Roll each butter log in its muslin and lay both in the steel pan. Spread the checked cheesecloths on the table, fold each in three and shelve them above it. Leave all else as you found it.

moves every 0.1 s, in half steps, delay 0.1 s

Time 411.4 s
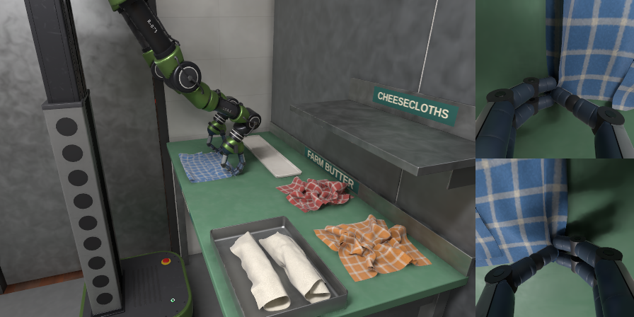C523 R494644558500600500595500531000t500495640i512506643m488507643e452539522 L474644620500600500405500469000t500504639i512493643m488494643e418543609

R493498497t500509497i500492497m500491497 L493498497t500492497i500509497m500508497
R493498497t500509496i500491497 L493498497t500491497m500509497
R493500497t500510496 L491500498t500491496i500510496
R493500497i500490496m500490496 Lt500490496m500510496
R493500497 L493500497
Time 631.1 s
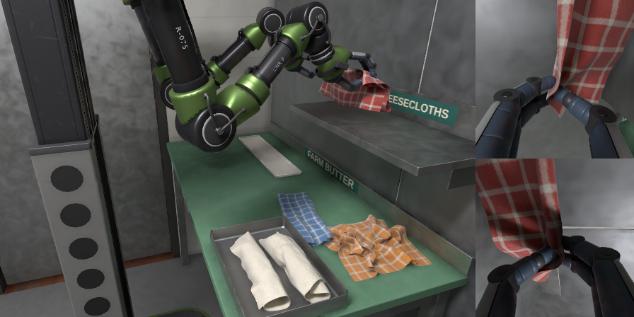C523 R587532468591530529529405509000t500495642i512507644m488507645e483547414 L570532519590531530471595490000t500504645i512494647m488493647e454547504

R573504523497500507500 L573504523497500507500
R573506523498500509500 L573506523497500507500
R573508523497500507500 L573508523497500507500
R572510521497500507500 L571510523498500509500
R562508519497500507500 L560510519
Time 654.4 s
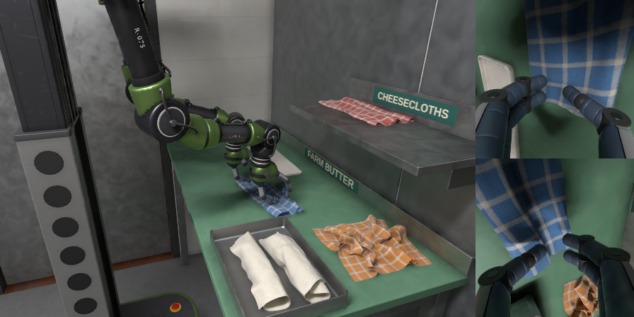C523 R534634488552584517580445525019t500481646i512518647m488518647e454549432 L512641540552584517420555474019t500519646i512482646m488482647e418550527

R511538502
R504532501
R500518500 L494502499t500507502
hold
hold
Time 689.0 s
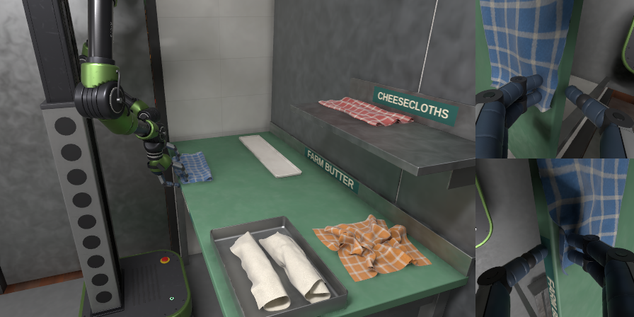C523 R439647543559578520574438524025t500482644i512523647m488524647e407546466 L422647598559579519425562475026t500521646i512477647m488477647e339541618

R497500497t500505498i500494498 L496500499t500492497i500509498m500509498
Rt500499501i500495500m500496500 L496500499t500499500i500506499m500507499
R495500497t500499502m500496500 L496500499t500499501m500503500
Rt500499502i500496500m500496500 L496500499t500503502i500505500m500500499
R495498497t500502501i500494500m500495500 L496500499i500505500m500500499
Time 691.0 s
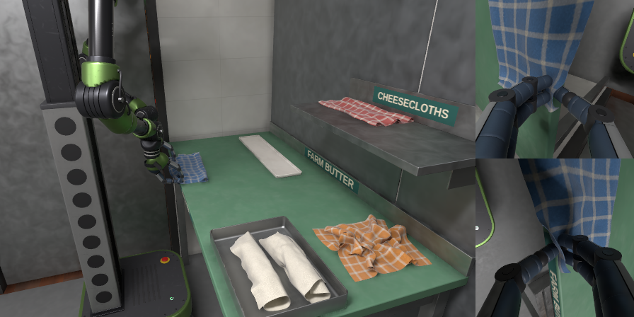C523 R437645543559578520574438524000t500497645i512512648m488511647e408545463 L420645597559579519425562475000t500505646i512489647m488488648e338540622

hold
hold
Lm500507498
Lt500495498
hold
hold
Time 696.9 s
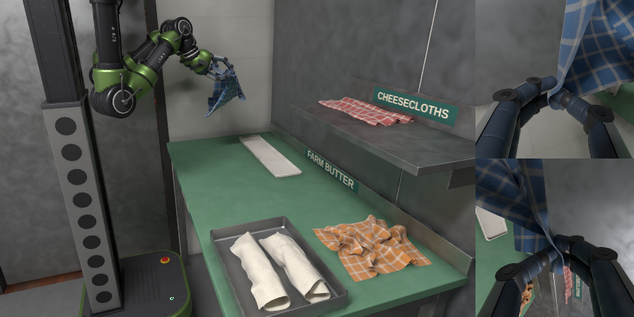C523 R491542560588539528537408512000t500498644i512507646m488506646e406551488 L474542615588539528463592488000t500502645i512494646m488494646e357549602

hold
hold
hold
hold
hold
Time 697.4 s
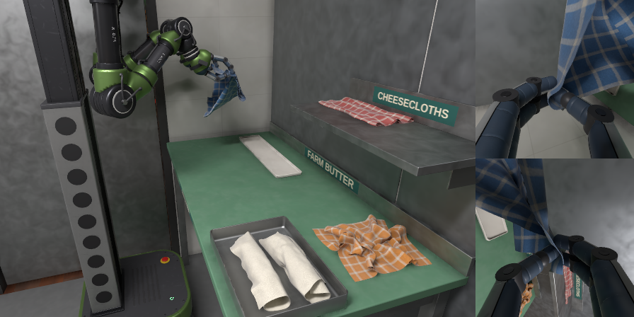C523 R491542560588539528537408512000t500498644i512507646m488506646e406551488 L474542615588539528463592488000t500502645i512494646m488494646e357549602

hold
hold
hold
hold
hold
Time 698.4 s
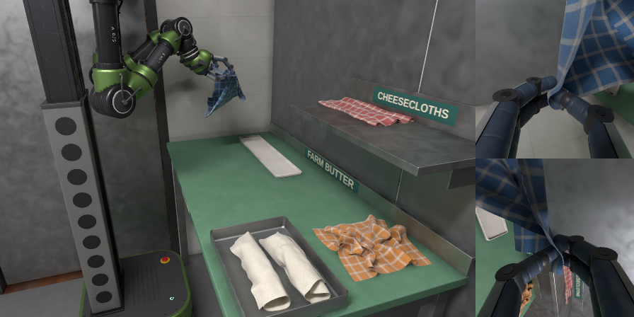C523 R491542560588539528537408513000t500498644i512507646m488506646e406551488 L474542615588539528463592488000t500502645i512494646m488494646e357549602

hold
hold
hold
hold
hold
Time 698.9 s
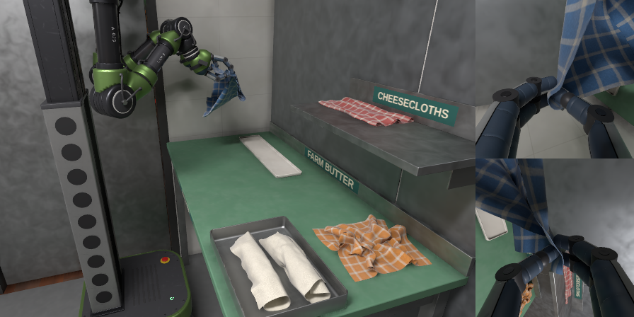C523 R491542560588539528537408512000t500498644i512507646m488506646e406551488 L474542615588539528463592488000t500502645i512494646m488494646e357549602

hold
hold
hold
hold
hold
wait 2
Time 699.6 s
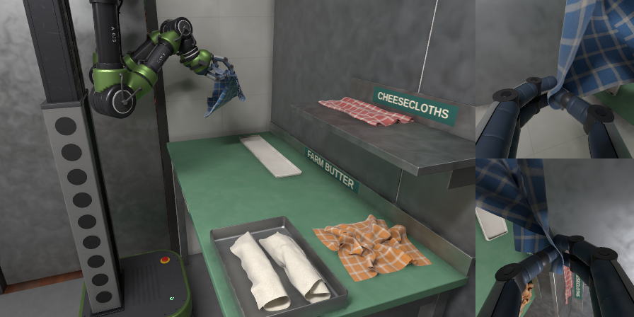C523 R491542560588539528537408512000t500498644i512507646m488506646e406551488 L474542615588539528463592488000t500502645i512494646m488494646e357549602

hold
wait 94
R504512501499500504500 L505512503498500502500
R513526503498500509500 L513526505497500507500
R520548506497500513500 L522548507496500511500
R524564507495500515500 L524566507495500515500
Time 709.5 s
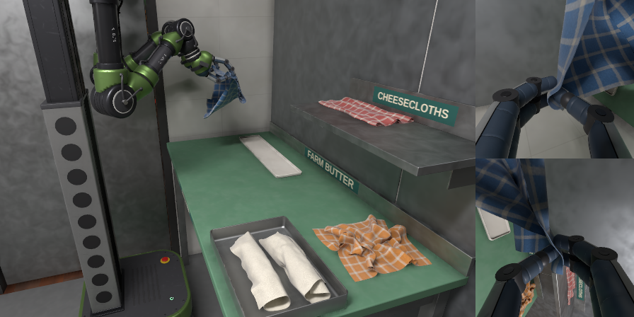C523 R493545561586542528539409513000t500498644i512507646m488506646e406551489 L475545616587541528461591487000t500502645i512494646m488494646e358549602

R520576506495500515500 L520576506496500517500
R511580504495500515500 L511580502494500518500
R500582500495500515500 L500582498496500517500
R491582496495500515500 L489582496495500515500
R482582494495500515500 L482582494495500515500
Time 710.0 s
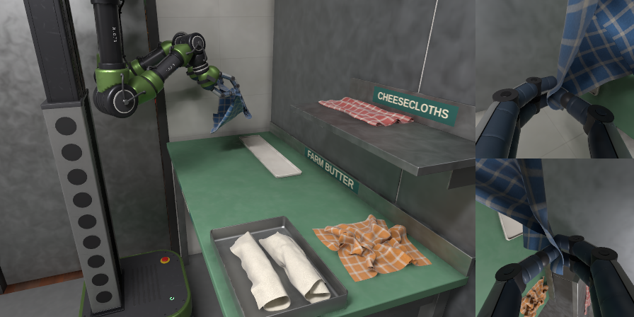C523 R496562562581552526550415516000t500499644i512507646m488507646e407551490 L478562617581552526450585484000t500502644i512494646m488493646e362550601

R478580493495500515500 L478580493495500515500
R474578492495500515500 L475578491495500513500
R471574490497500513500 L471574490495500513500
R464572487497500513500 L462572488494500512500
R458568485496500511500 L456568485496500511500
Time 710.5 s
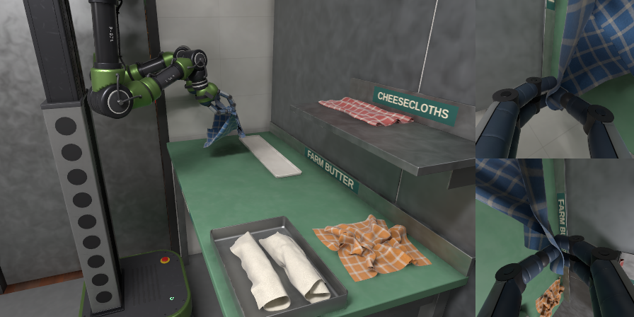C523 R491579560575561524558421519000t500499644i512507646m488507646e404550487 L474579615575562524442579481000t500502644i512494646m488493646e358549601

R449564483496500511500 L449566483496500511500
R442564480496500511500 L445562482496500511500
R440562481496500511500 L440562481496500511500
R440562479496500511500 L440562481496500511500
R442562480496500511500 L440564481496500511500
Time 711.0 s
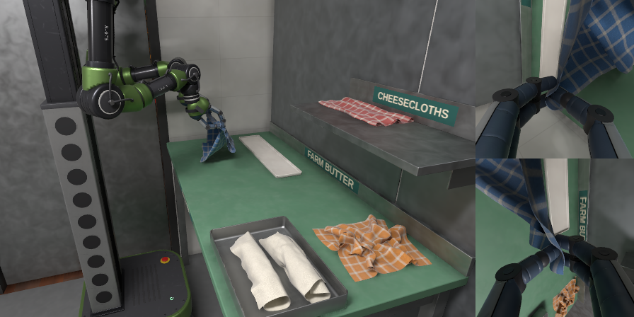C523 R480593557570568522565427521000t500499644i512507646m488507646e400549481 L463593612570568523435573479000t500501644i512494646m488493646e350547601

R442562480498498511500 L442562480496500511500
R445564482498498511500 L445564482496500509500
R447564481498500509500 L447564481498500509500
R447566481497500507500 L447564483497500507500
R447564483497500507500 L447564483497502507500
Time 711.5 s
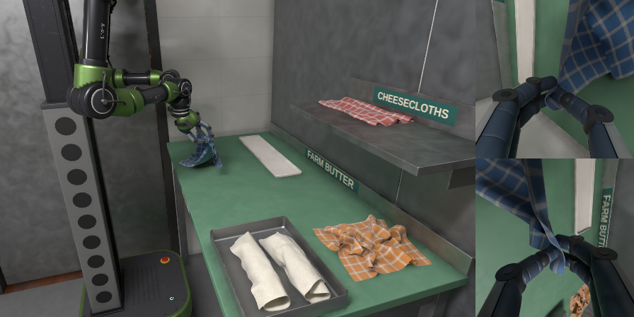C523 R468607553565573521570432523000t500499644i512507646m488507646e397547474 L451607608565573521430568477000t500501644i512494646m488493646e342544603

R447566483497500507500 L447564483497502507500
R447564483498500509500 L447564481497500507500
R447564483 L447564481497500507500
R447564481499500506500 L447564483497500507500
R447564481499500506500 L445564484
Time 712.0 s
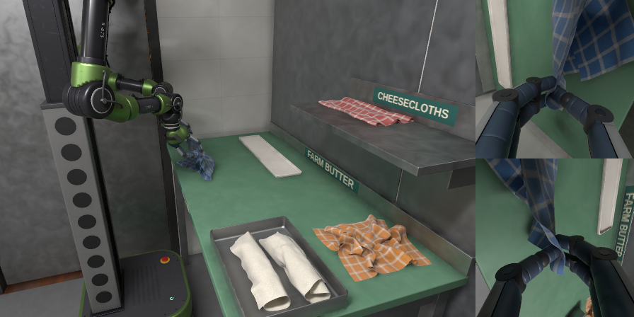C523 R457621549562576519573436524000t500499644i512507646m488507646e398546468 L439621604561577520427564476000t500501644i512494646m488493646e337541606

R447564481 L445564482499500504500
R445562482499498504500 L443564482
R445562482 L443564482499500504500
R445562482 L445562482
R447562481500500502500 L449560483
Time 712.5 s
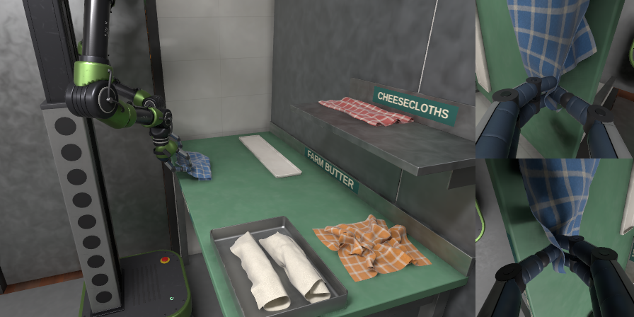C523 R445635545559578519574438525000t500499644i512507646m488507646e402545464 L427635600559578519425562475000t500501644i512494646m488493646e335540613

R453552484 L458552487
R464540487 L469540491
R478522493 L482522494
R489510496 L491510496
hold
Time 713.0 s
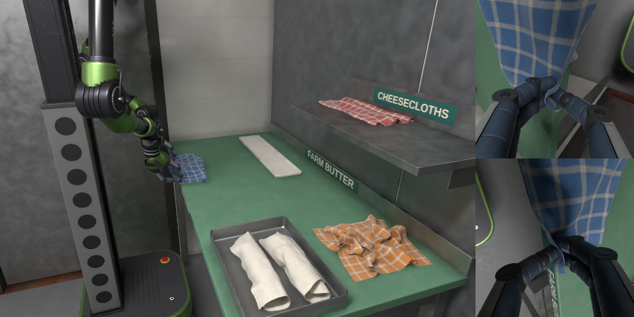C523 R437644543559578519574438524000t500499644i512507646m488507646e408545463 L420644598559579519425562475000t500501644i512493646m488493646e337539621

hold
R500502498i500485492
hold
Lm500516492
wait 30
R500502500t500516490i500485493m500486493
R498504500t500509495i500490496m500491496
R498506498t500494500i500501499m500501499
R496506499t500490502i500502501m500503501
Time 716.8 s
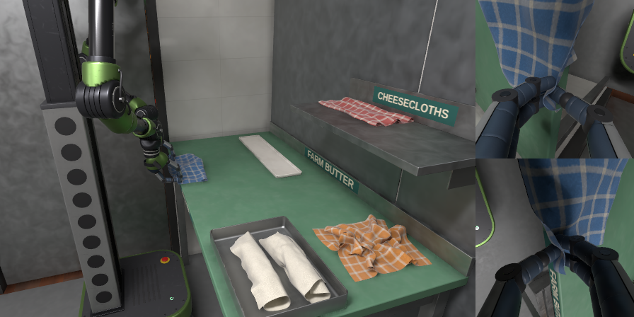C523 R437644542559578519575438524000t500499644i512508646m488507646e409545463 L420644598559579519425562476000t500500644i512493646m488492646e337539622

R496506499t500483502i500509501m500510501
R496504499t500490502i500505501m500506501
R498504498t500489501i500512500m500512500
R497502497t500497500i500504500m500504500
R496500493t500496500i500505500m500504500
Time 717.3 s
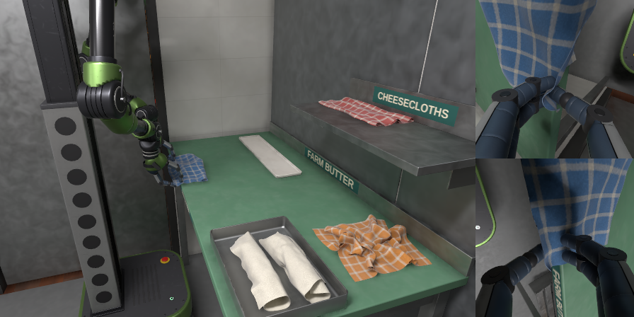C523 R436646542559579519575438524018t500482646i512517647m488518647e409545463 L420644598559579519425562476000t500500644i512493646m488492646e337539622

R499500488i500501500m500501500
R502500481
R505498476
R504498481
hold
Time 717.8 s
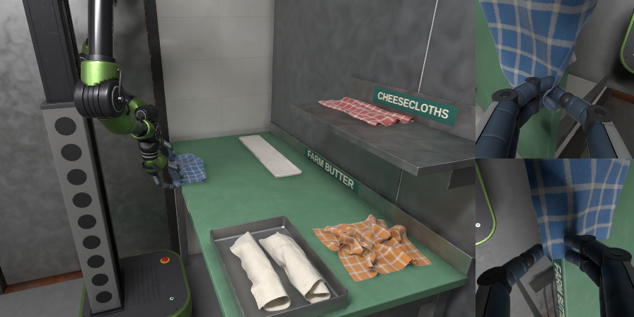C523 R436645539559579519575438524023t500479646i512519647m488520647e409544461 L420644598559579519425562476000t500500644i512493646m488492646e337539622

hold
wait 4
R502500500
hold
hold
hold
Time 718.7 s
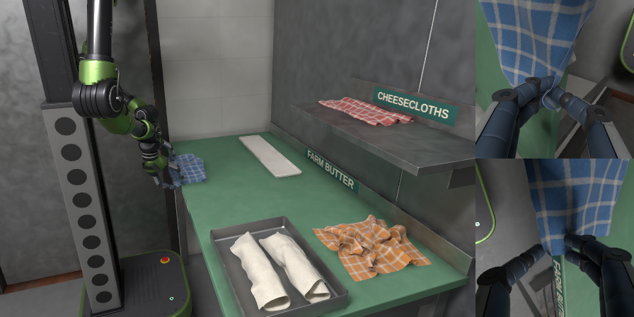C523 R437645538559579519575438524023t500479646i512519647m488520647e408544460 L420644598559579519425562476000t500500644i512493646m488492646e337539622

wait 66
R500500502t500501500i500499500m500499500
R499500504
Rt500507498i500495499m500495499
R497498505t500512496i500491497m500491497
Rt500518492i500485495m500486495
R497498505t500517492i500485494m500486494
R497498505t500512494i500489496m500489496
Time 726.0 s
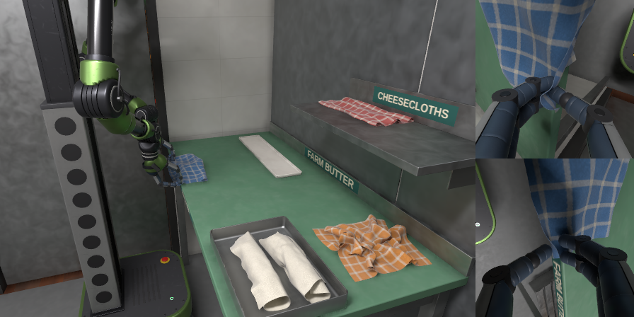C523 R436645539559579519575438524003t500491642i512511644m488511644e409544460 L420644598559579519425562476000t500500644i512493646m488492646e337539622

R497498505t500506498i500494498m500494498
Rt500503500i500496499m500496500
Rt500502500i500497499m500498500
Rt500500501i500498500m500499500
Rt500502500i500497499m500497499
R500498502t500501500
R498498502t500507497i500492497m500493497
Rt500508497m500492497
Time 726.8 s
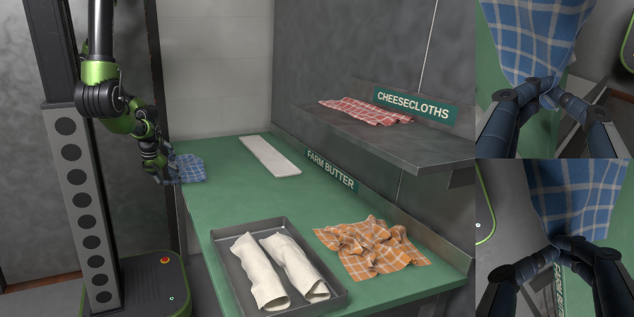C523 R436645539559579519575438524000t500496641i512507644m488507644e409544461 L420644598559579519425562476000t500500644i512493646m488492646e337539622

R498498500
Rt500507497i500492497
Rt500509495i500490496m500491496
Rt500511494i500488495m500489495
hold
hold
Rt500512494
hold
hold
Ri500488495
hold
hold
Rm500489495
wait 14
R500496500 L500500500
R506486501 L504490501
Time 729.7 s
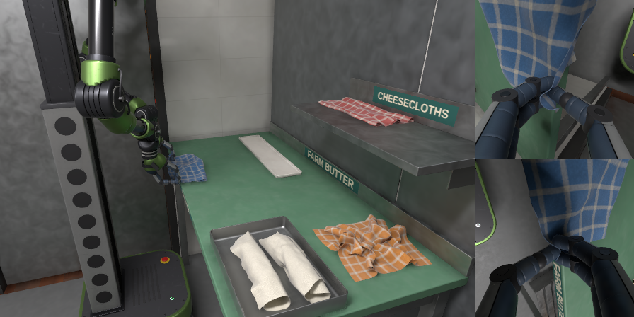C523 R435645540559579519575438524000t500497641i512506645m488506644e409544461 L420644598559579519425562476000t500500644i512493646m488492646e337539622

R513472503 L509474504
R525454509 L520454508
R534440513 L529438510
R545432517 L538432512500500498500
R549432518500500498500 L542432515
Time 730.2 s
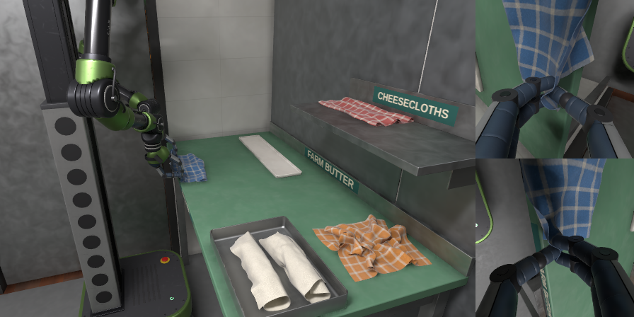C523 R440636541558579519575438524000t500497641i512506645m488506644e406543459 L424636599558579519425561475000t500500644i512493646m488492646e334539619

R553434519 L547434518502500498500
R554434521 L551434519
R554432521501500496500 L551432519502500498500
R549432520501500494500 L549432518503500495500
R547430516502500491500 L545430517503500493500
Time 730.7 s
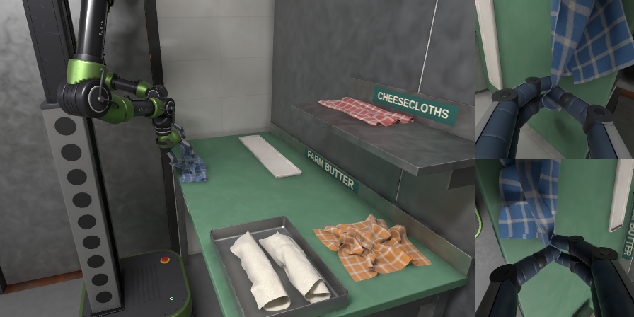C523 R451622545559578520574438525000t500497641i512506645m488506644e398544462 L434622602560578519426562476000t500500644i512493646m488493646e333539610

R544428515502502491500 L542428515504500491500
R542426515504502489500 L540426516504500489500
R540426514504500489500 L540426514504500489500
R540424514503500487500 L540424514504498489500
R540424512504500489500 L540424512504498489500
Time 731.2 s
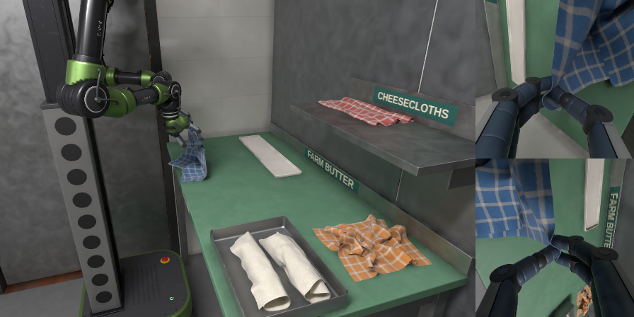C523 R460606548564574521570432523000t500497641i512506645m488506644e396544465 L443606606565574520430568477000t500500644i512493646m488493646e334540606

R538422512504500489500 L538424512504500489500
R535422511504500489500 L535422511504500489500
R531422509503500487500 L531422511505500487500
R529422510505502485500 L529420510505500485500
R529420510504502483500 L526420508507500484500
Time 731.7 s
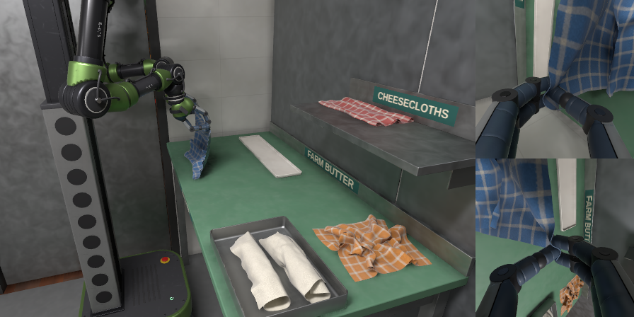C523 R468590551570567523564426521000t500497641i512506645m488506644e395545468 L451590608571567522436574479000t500500644i512493646m488493646e337541604

R526418508504500483500 L525418509507500484500
R526418508504500483500 L524418507507500484500
R525418509505500485500 L525418509505500485500
R527420510505500485500 L526420508505500485500
R529422510505500485500 L531422509505500485500
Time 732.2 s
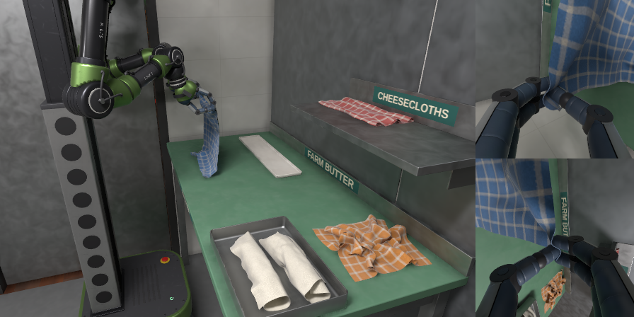C523 R474572553578558525555418518000t500497641i512506645m488506644e396546471 L456572610578558525445582482000t500500644i512493646m488493646e338542604

R535424511505500485500 L533424511505500485500
R538426512505500485500 L536426513505498485500
R542428513505500485500 L540428514505498485500
R544428515505500485500 L542428513505500485500
R547430516505502487500 L544430515505500485500
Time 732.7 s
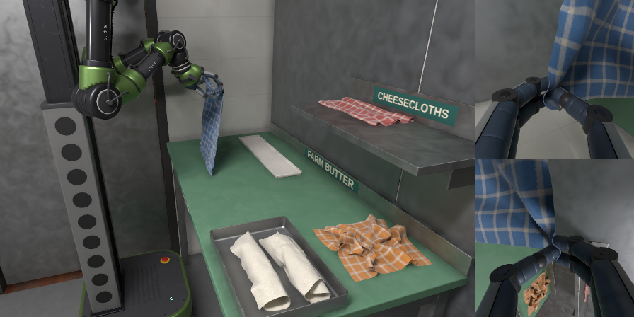C523 R482556556583548527546412515000t500497641i512505645m488506644e399548477 L464556613583548527454588485000t500500644i512493646m488493646e345545603

R549432516505502487500 L544432515505500487500
R542442513504500489500 L540444514506500488500
R533456509502500489500 L531456511504500491500
R518474506 L518474506
L506486501
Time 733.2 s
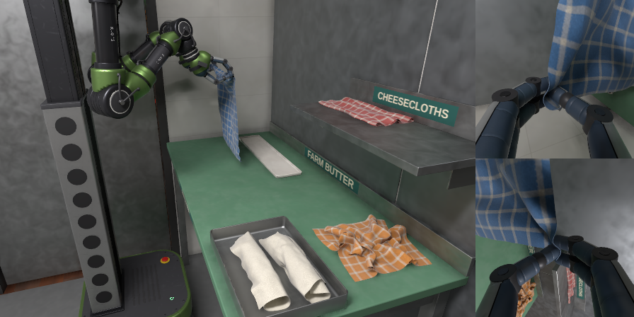C523 R491543559587540528538408513000t500497641i512505645m488506644e405550487 L473543616587540528462592488000t500500644i512494646m488493646e356549602

R500496500
R498498498
hold
hold
hold
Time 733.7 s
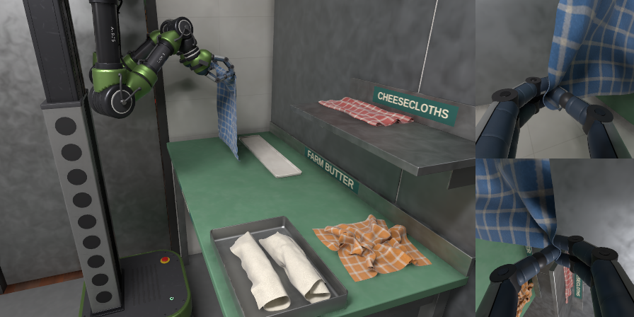C523 R492542559588539528537408513000t500497641i512505645m488505644e406551488 L473542616588539528463592488000t500500644i512494646m488493646e358549602

hold
R496498499
hold
hold
hold
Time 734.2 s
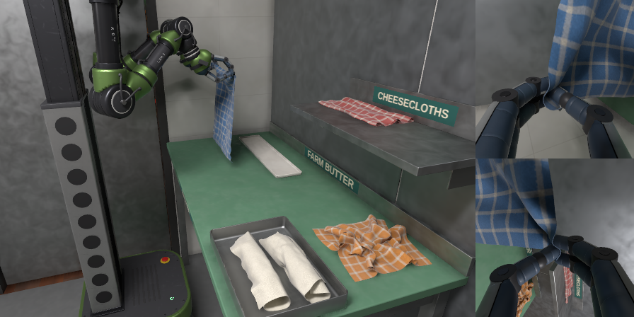C523 R492542559588539528537408513000t500497641i512505645m488506644e406551488 L474542616588539528463592488000t500500644i512494646m488493646e357549602

hold
hold
hold
hold
hold
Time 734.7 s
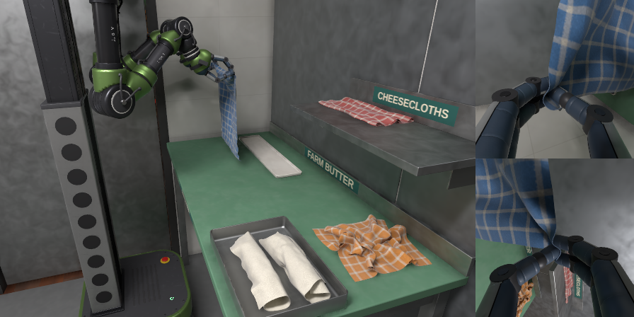C523 R492542559588539528537408513000t500497641i512505645m488506644e406551488 L474542616588539528463592488000t500500644i512494646m488493646e357549602

hold
hold
hold
hold
hold
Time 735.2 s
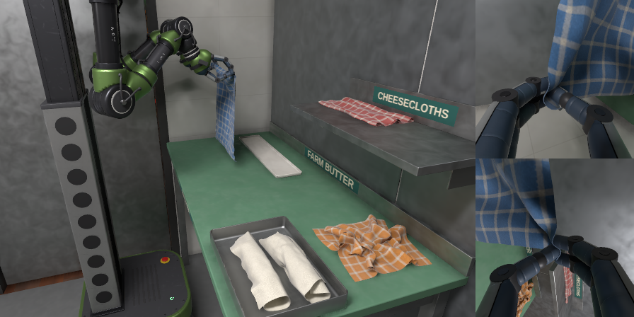C523 R492542559588539528537408513000t500497641i512505645m488506644e406551488 L474542616588539528463592488000t500500644i512494646m488493646e357549602

hold
hold
hold
hold
hold
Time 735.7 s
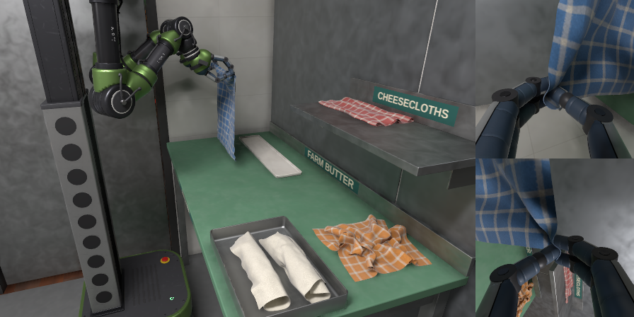C523 R492542559588539528537408513000t500497641i512505645m488506644e406551488 L474542616588539528463592488000t500500644i512494646m488493646e357549602

hold
hold
hold
hold
hold
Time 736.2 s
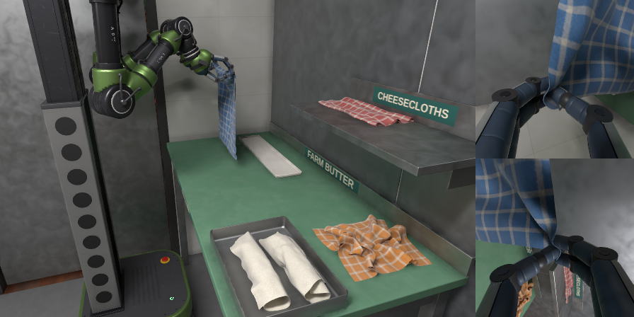C523 R492542559588539528537408513000t500497641i512505645m488506644e406551488 L474542616588539528463592488000t500500644i512494646m488493646e357549602

hold
hold
hold
hold
hold
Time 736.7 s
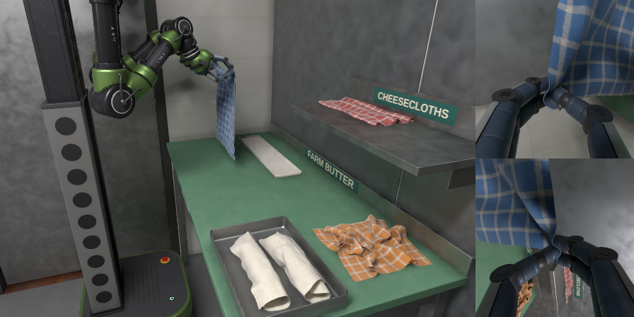C523 R492542559588539528537408513000t500497641i512505645m488506644e406551488 L474542616588539528463592488000t500500644i512494646m488493646e357549602

hold
hold
hold
hold
hold
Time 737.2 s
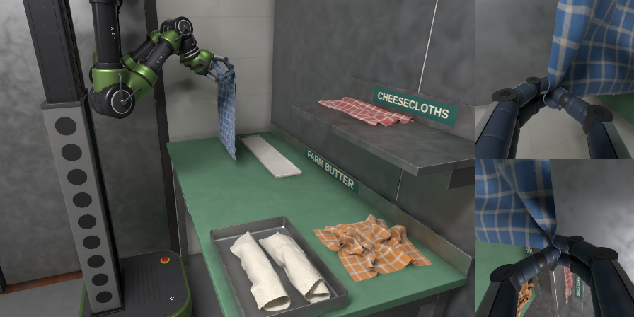C523 R492542559588539528537408513000t500497641i512505645m488506644e406551488 L474542616588539528463592488000t500500644i512494646m488493646e357549602

hold
hold
hold
hold
hold
hold
